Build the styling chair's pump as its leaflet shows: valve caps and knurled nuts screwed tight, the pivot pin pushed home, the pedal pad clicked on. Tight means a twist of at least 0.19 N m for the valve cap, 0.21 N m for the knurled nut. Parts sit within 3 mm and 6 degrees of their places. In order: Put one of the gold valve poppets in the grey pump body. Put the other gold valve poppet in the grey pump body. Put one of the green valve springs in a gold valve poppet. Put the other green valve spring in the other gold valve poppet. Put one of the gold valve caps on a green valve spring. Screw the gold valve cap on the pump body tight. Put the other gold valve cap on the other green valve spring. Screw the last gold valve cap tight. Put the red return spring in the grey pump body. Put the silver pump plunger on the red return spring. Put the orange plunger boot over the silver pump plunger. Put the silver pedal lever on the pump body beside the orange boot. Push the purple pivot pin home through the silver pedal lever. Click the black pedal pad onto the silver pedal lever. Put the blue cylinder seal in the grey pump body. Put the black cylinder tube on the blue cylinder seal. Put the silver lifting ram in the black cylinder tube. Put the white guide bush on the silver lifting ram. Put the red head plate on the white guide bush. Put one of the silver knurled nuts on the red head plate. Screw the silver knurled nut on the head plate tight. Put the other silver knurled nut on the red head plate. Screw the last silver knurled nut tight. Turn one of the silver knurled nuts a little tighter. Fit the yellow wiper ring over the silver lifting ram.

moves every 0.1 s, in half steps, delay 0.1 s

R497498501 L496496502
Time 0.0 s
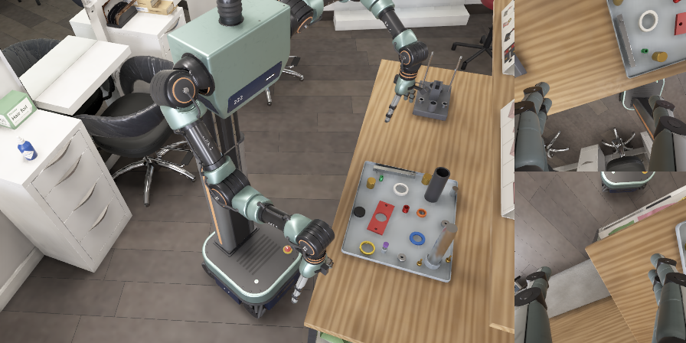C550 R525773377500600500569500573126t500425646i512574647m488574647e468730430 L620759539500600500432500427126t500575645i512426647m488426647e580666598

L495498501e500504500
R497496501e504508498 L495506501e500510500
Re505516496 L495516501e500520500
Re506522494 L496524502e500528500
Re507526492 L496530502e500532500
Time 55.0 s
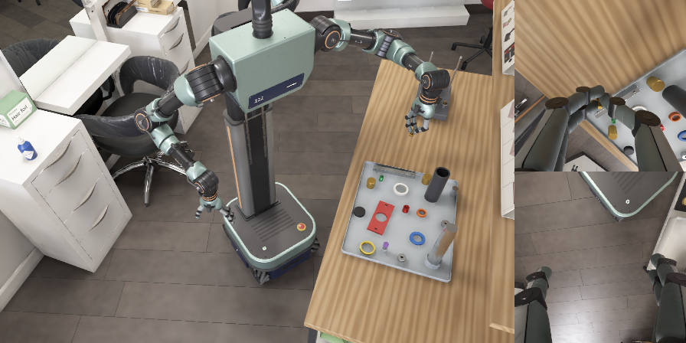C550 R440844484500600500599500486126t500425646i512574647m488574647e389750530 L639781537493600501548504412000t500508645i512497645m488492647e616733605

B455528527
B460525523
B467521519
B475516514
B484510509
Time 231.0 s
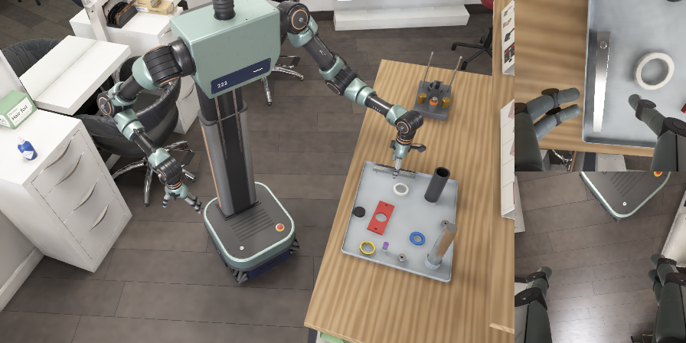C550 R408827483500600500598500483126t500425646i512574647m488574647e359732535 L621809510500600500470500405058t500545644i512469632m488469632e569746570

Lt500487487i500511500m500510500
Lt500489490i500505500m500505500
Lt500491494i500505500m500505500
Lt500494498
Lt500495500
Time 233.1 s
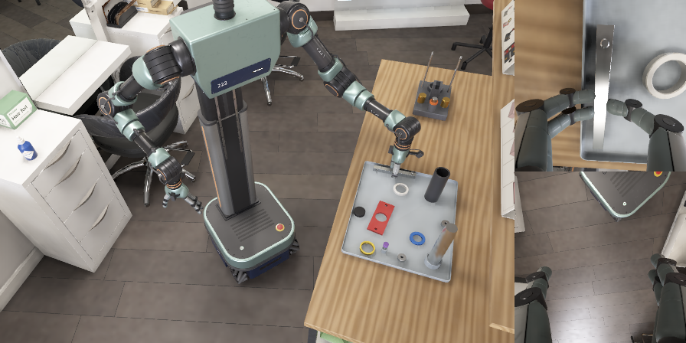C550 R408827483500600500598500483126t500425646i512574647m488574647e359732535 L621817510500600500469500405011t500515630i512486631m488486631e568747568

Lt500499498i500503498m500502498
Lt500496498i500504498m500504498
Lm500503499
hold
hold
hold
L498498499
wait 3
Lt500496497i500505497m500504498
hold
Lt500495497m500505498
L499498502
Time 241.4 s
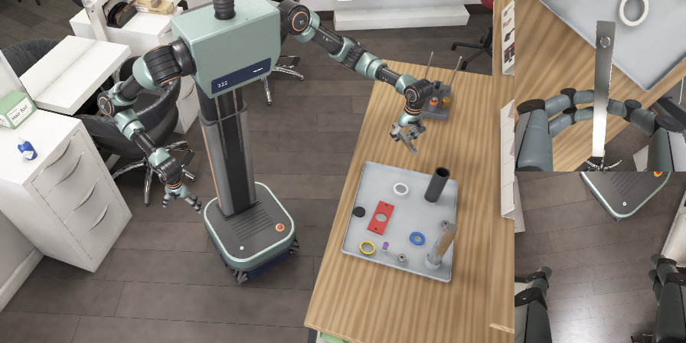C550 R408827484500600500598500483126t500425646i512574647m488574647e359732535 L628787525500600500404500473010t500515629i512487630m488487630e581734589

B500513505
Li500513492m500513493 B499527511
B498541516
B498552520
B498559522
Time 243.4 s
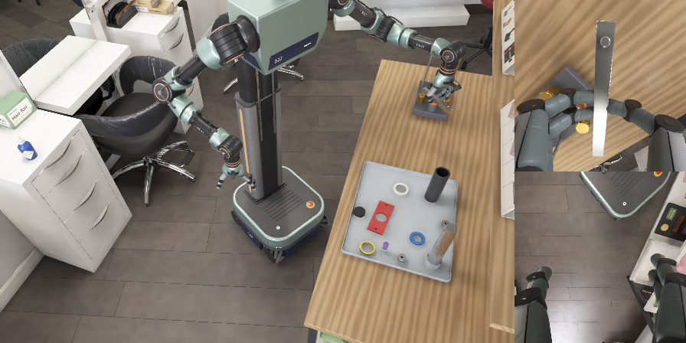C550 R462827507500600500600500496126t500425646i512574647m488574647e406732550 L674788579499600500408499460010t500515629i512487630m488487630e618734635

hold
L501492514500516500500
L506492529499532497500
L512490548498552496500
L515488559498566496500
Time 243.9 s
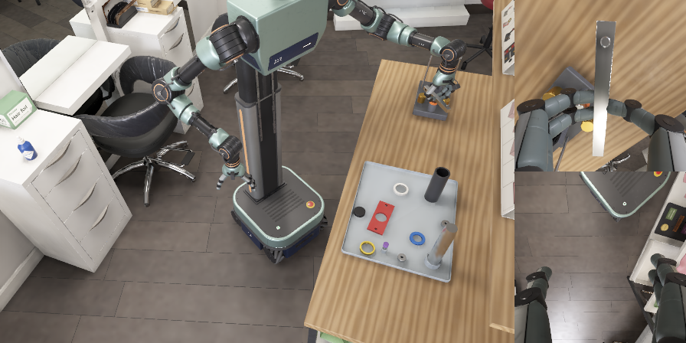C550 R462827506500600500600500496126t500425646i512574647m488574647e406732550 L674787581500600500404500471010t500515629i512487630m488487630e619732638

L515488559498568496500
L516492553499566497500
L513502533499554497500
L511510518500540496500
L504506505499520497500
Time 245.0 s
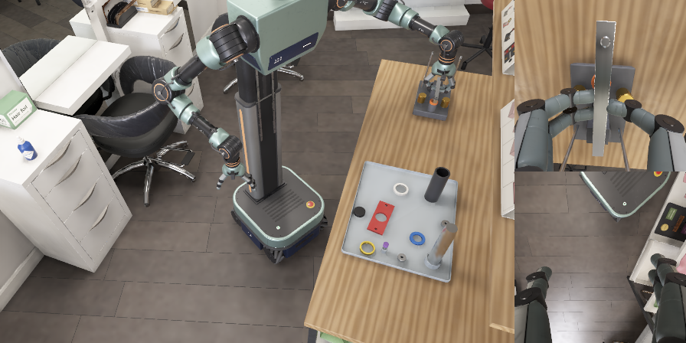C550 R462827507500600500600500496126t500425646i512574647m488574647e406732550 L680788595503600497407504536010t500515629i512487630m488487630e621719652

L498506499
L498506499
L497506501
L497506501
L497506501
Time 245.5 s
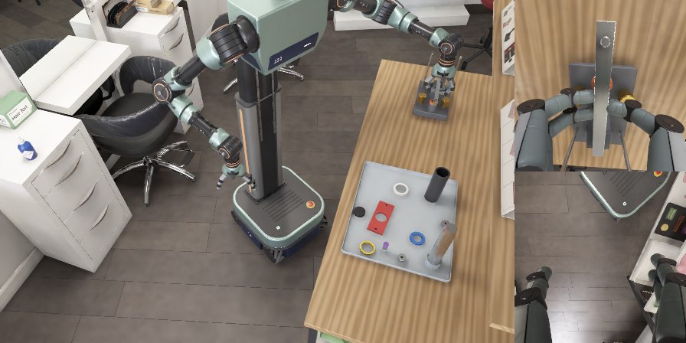C550 R462827506500600500600500496126t500425646i512574647m488574647e406732550 L680791595503600498407504536010t500515629i512487630m488487630e620722650

L498506499
L497508501
L497508501
L497506501
L497504501
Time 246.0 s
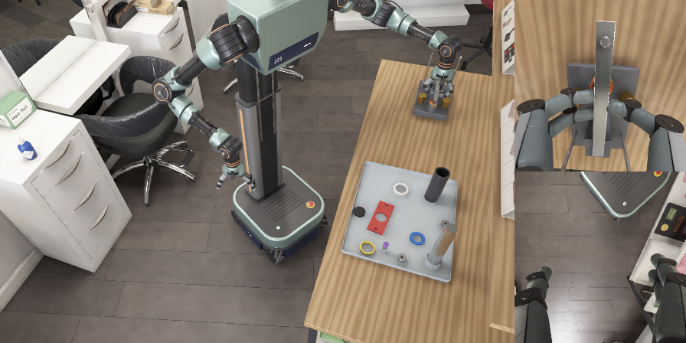C550 R462827506500600500600500496126t500425646i512574647m488574647e406732550 L680794595503600498407504537010t500515629i512487630m488487630e619724649

hold
hold
hold
L499494502
L500494504
L500494504
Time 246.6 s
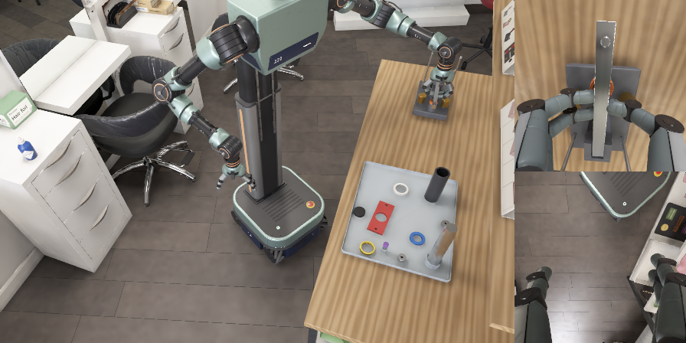C550 R462827507500600500600500496126t500425646i512574647m488574647e406732550 L680795595503600498407504537010t500515629i512487630m488487630e619725648

L499496506
hold
L500498504t500490494i500510494m500510494
Lt500497498i500504498m500504498
Lt500501500i500499500m500499500
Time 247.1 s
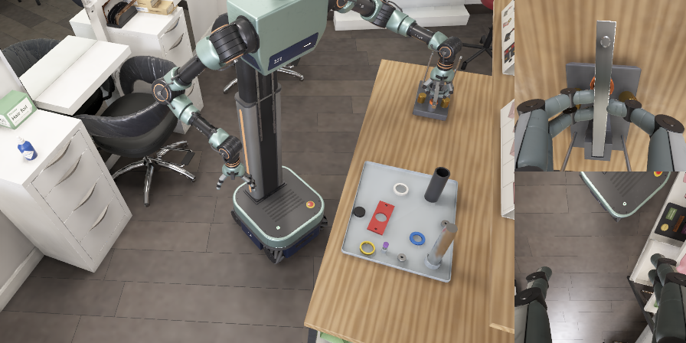C550 R461827506500600500600500496126t500425646i512574647m488574647e406732550 L680795596503600498407504537010t500515629i512487630m488487630e619725649

Lt500502500i500498500m500498500
Lt500503500i500496500m500497500
Lt500504500i500496500m500496500
Lt500505500i500495500m500494500
L497498501t500503500m500496500
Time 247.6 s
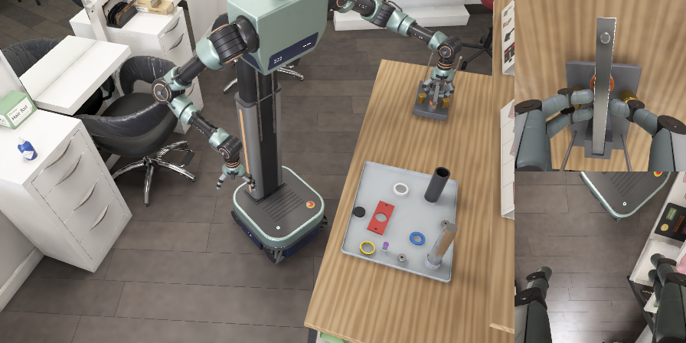C550 R462827507500600500600500497126t500425646i512574647m488574647e406732550 L681795596503600498407504536017t500519629i512484631m488484631e619725649

Lt500501500
hold
L498494499
L498476499
L497458498
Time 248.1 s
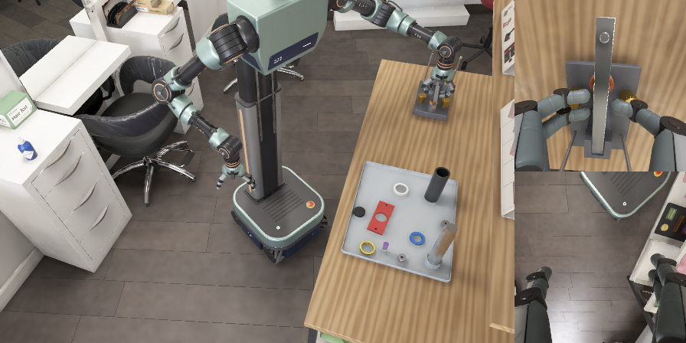C550 R462827507500600500600500496126t500425646i512574647m488574647e406732550 L680795596503600498407504536024t500521629i512480631m488480631e619724649

L494456494500496500500
L491458483500488500500t500499500
L484456468502478501500i500501500
L478450453501470503500
L474448444499464502500
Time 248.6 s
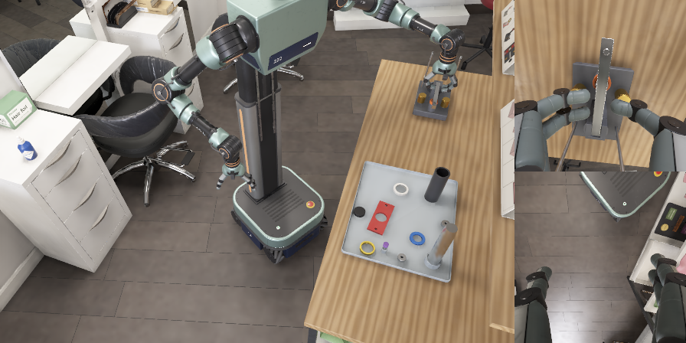C550 R462827507500600500600500496126t500425646i512574647m488574647e406732550 L679784593503600499404504528023t500521629i512480631m488480631e621720650

L475450447499464502500
L480460459500472500500
L485470470500480500500
L492484486
hold
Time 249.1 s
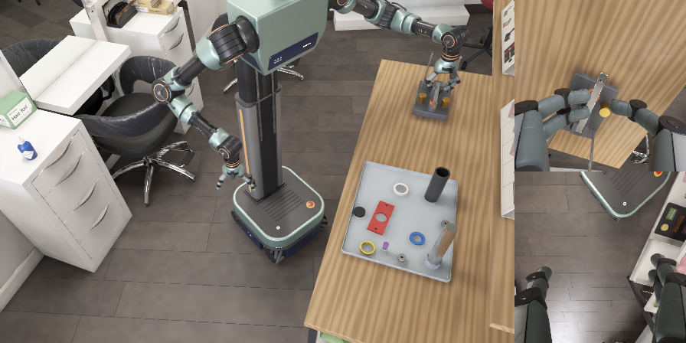C550 R462827506500600500600500496126t500425646i512574647m488574647e406732550 L674773580503600499400503501022t500520629i512481631m488480631e622725642

hold
L497498501
B500500499
B503495493
B508485481
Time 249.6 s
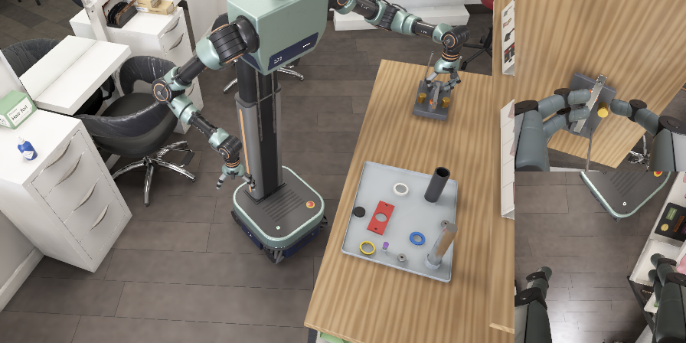C550 R461827507500600500600500496126t500425646i512574647m488574647e406732550 L673772579503600499400503500022t500520629i512481631m488480631e623725641

B514474466
B518464453
B523455441
B525449434
B527446429
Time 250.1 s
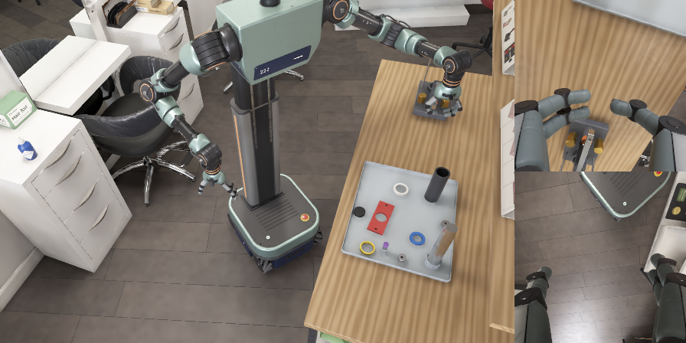C550 R439827497500600500598500480126t500425646i512574647m488574647e394732549 L660772534502600499401503516022t500520629i512481631m488480631e621725609

B528442425
L497496505500498500500 B527444427
B525447430
B523451436
B521457444
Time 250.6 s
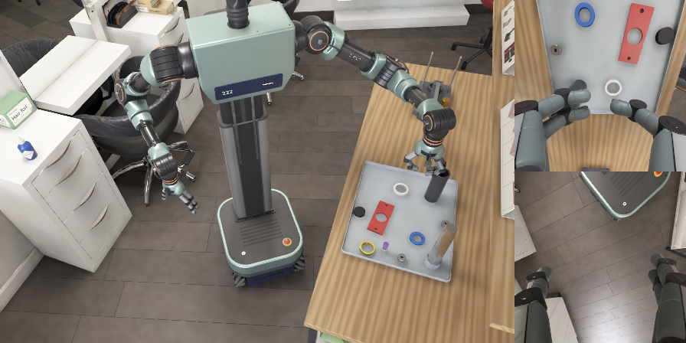C550 R400827489500600500589500455126t500425646i512574647m488574647e371732551 L623772466502600499409502541022t500520629i512481631m488480631e606725549

B517467456
L504500505 B512478469
B507488483
hold
hold
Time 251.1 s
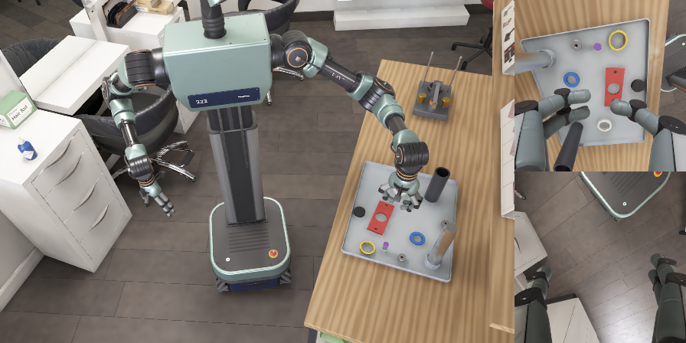C550 R381828489500600500583500444126t500425646i512574647m488574647e358732556 L600772439502600498415503552022t500520629i512481631m488480631e590725519

hold
hold
hold
hold
hold
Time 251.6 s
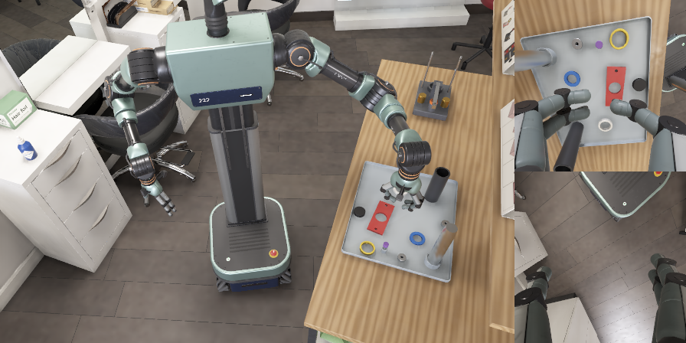C550 R382827489500600500583500444126t500425646i512574647m488574647e359732555 L601772439501600498415502552022t500520629i512481631m488480631e590725519

hold
hold
Lt500502502i500498502m500498502
Lt500513512i500486511m500487511
Lt500532518i500466517m500467517
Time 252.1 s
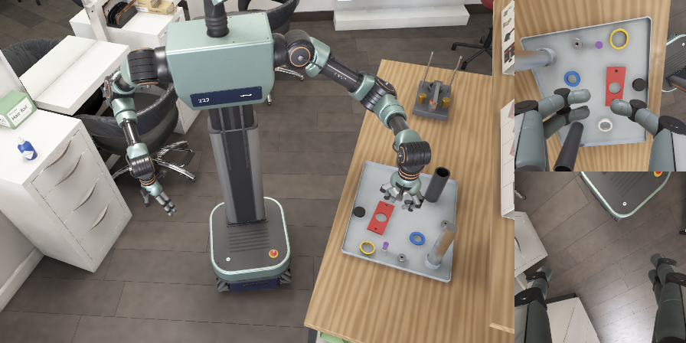C550 R382827489500600500583500444126t500425646i512574647m488574647e359732555 L601772439501600498415502552024t500521631i512480632m488479632e590725519

Lt500545514i500457514m500458514
Lt500538506i500463506m500463506
hold
Lt500513498i500487498m500487498
hold
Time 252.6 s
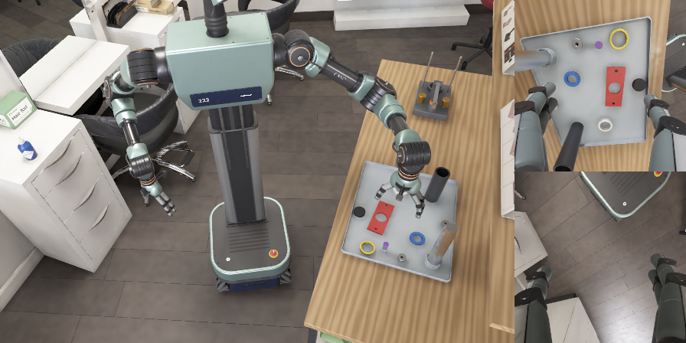C550 R382827489500600500583500444126t500425646i512574647m488574647e359732555 L601772439502600498415502552121t500570647i512432648m488432648e590725519

hold
L494514490500488500500t500492499i500508499m500508499
L488534477500476500500t500488500i500512500m500511500
L480558463501464503500i500511500m500511500
L476572454502454501500t500491499i500511499m500511499
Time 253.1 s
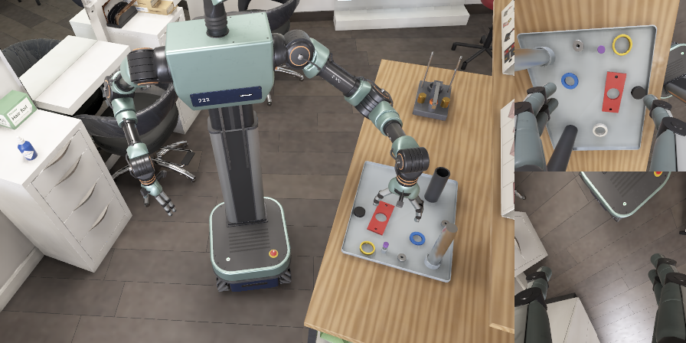C550 R382827489500600500583500444126t500425646i512574647m488574647e359732555 L599777436501600498409502542112t500566646i512437647m488436647e587730515

L471580449502448501500t500493500i500511500m500511500
L472576452500450500500t500494500i500511500m500511500
L480560463500460500500t500494500i500512500m500512500
L486540476500472500500t500493499i500512500m500512500
L493520489498484499500t500492499i500512500m500512500
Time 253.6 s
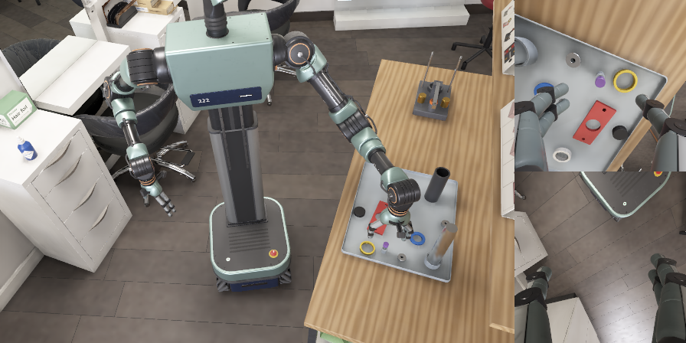C550 R382827489500600500583500444126t500425646i512574647m488574647e359732555 L593797424499600501400499501085t500556646i512453647m488453647e571741501

Lt500492500i500512500m500512500
Lt500491500i500512500m500512500
Lt500491500i500512500m500512500
L500498500t500491500i500512500m500512500
Lt500489500i500512500m500512500
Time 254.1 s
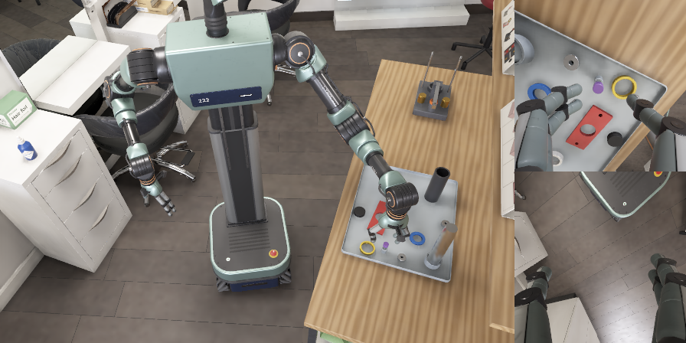C550 R382827489500600500583500444126t500425646i512574647m488574647e359732555 L593798423500600500400500497055t500543646i512470647m488470647e569742499

Lt500488500i500505500m500506500
Lt500488500i500505500m500506500
Lt500488500i500503500
Lt500499500i500502500m500502500
Lt500493498i500508498m500507498
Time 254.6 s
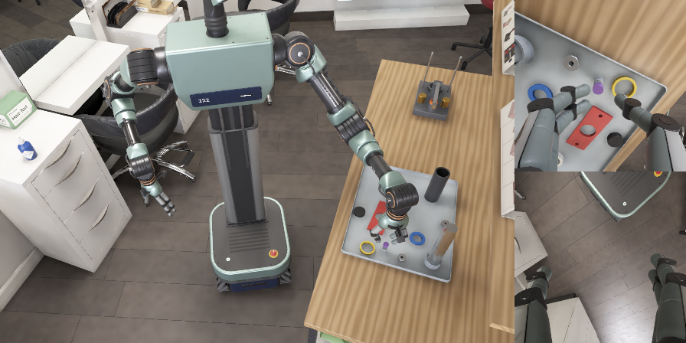C550 R382827489500600500583500444126t500425646i512574647m488574647e359732555 L593798423500600500400500497029t500526646i512480647m488480647e569742499

L499502502t500495500i500501500m500501500
L501518503t500491498i500505498m500505498
L501532503t500501501i500497501m500497501
L499534502t500499501
L497526501t500497501i500503501m500503501
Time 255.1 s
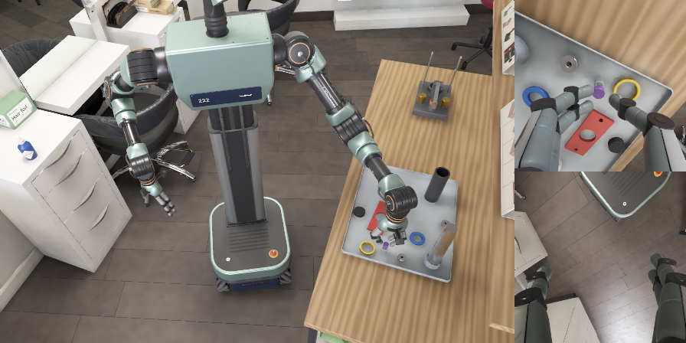C550 R382827489500600500583500444126t500425646i512574647m488574647e359732555 L593803423500600500400500497021t500521645i512483646m488483646e568743498

L499514502
Lt500495500
Lt500495500i500505500m500505500
Lt500495500i500505500m500505500
Lt500495500i500505500m500505500
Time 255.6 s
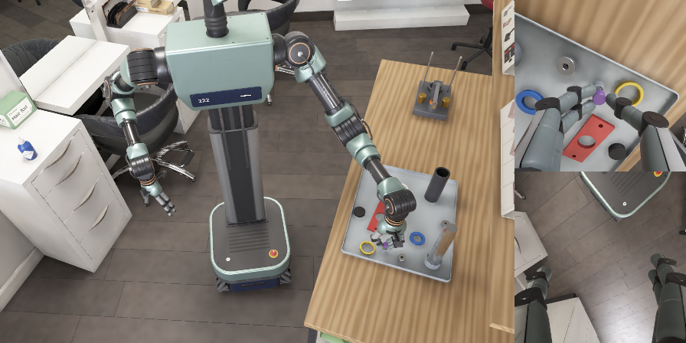C550 R382827489500600500583500444126t500425646i512574647m488574647e359732555 L593806423500600500400500497011t500515646i512487647m488487647e566743498

Lt500498499i500502499m500502499
Lt500490495i500508496m500507496
Lt500482491i500514494m500513494
Lt500479489i500517492m500515493
hold
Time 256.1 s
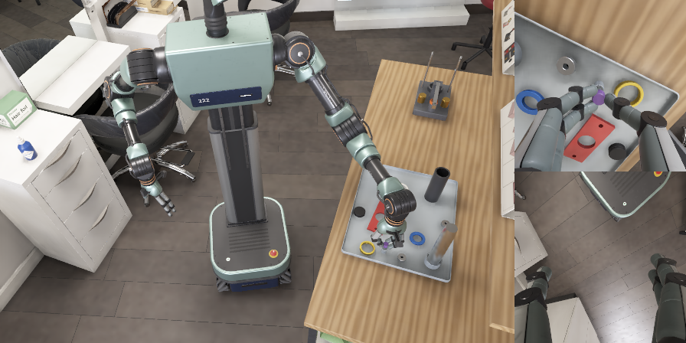C550 R382827489500600500583500444126t500425646i512574647m488574647e359732555 L593806423500600500400500497006t500513645i512488647m488490646e566743498

hold
L499478502
L499458502t500481491
L499450502499498506500
L500452504497492514500
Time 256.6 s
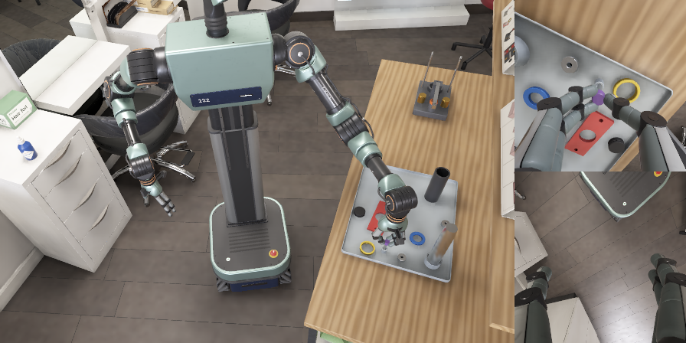C550 R382827489500600500583500444126t500425646i512574647m488574647e359732555 L593801423500600500400500497005t500512645i512489646m488490646e568743498

L504448505493482528500
L505444503488472546500
L505436503486466557500
L506432506488462562500
L506430506492460567500
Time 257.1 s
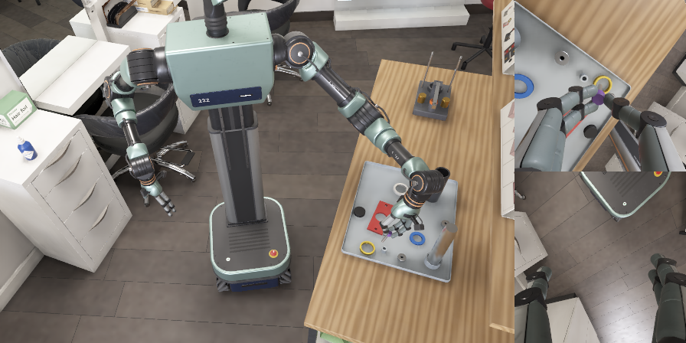C550 R382827489500600500583500444126t500425646i512574647m488574647e359732555 L593786423466593487410464477005t500512645i512488646m488490646e579734503

L504432505498462568500
L503434502502462568500
L502438501503464566500
L501438503510464568500
L501440505512468567500
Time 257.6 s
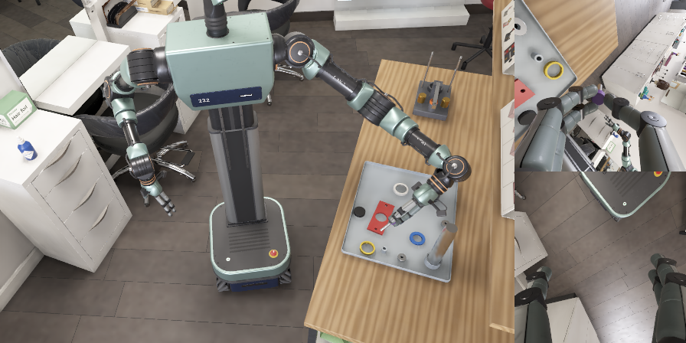C550 R382827489500600500583500444126t500425646i512574647m488574647e359732555 L593768423425558467461422452005t500512645i512488646m488490646e587725504

L500442504514470568500
L498442503517470567500
L497442505519474568500
L497444505520478569500
L500450509520478569500
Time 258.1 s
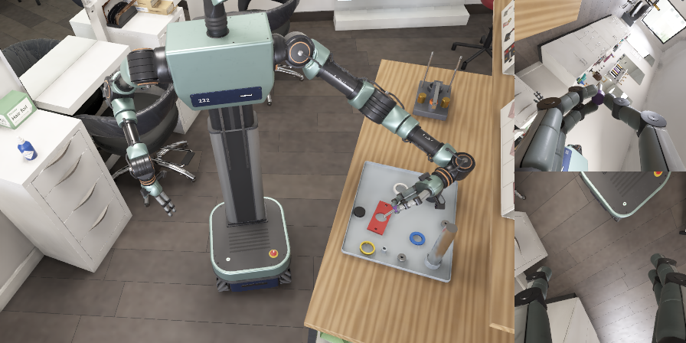C550 R382827489500600500583500444126t500425646i512574647m488574647e359732555 L594751423414512450527427437005t500512645i512489646m488490646e588725505

L502458517520480569500i500518492
L509474533522482570500
L516488544522484570500
L520498550523488573500
L519502552522490575500
